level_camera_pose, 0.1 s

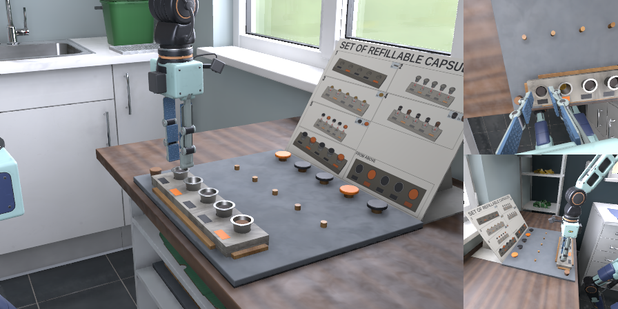R -103 343 959, 0 100 0, 59 0 -80, 39. Camera 424, 0 34 94, 100 0 0
R474586490500600500559500420039

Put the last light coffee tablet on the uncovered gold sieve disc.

R473583491500600500569500428041
